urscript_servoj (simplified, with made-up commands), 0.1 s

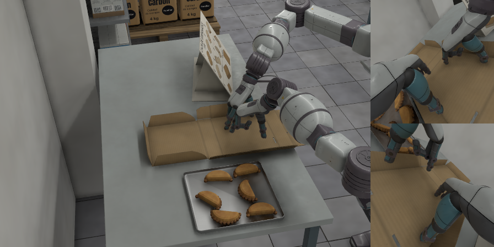R joints 132 65 -103 119 68 -51 36, 709 -227 18, 0 0 -100, 90 44 0, 84, tips 22 -13 151, 21 128 152, 9 54 93. L joints 124 31 -87 113 58 -72 59, 717 -74 73, 1 0 -100, -89 45 -1, 72, tips 21 4 154, 22 -122 155, 8 -54 93. Torso joints 292. Base. Camera 1153 1310 1195, -11 -79 -60, -98 17 -5
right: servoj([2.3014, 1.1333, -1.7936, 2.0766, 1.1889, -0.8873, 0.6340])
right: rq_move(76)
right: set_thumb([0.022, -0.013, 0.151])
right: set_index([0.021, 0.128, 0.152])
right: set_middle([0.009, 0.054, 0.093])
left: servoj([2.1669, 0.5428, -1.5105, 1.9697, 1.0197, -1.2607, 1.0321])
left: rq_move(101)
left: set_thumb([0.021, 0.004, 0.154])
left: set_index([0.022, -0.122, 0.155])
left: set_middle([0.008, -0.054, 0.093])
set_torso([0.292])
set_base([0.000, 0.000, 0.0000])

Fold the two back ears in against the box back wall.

right: servoj([2.2819, 1.1341, -1.8032, 2.0748, 1.1616, -0.8676, 0.6445])
right: rq_move(108)
right: set_thumb([0.022, -0.006, 0.153])
right: set_index([0.022, 0.115, 0.156])
left: servoj([2.1758, 0.5853, -1.4820, 1.9304, 1.0754, -1.1779, 0.8813])
left: rq_move(94)
left: set_thumb([0.022, 0.007, 0.154])
left: set_index([0.022, -0.123, 0.155])
left: set_middle([0.008, -0.054, 0.092])
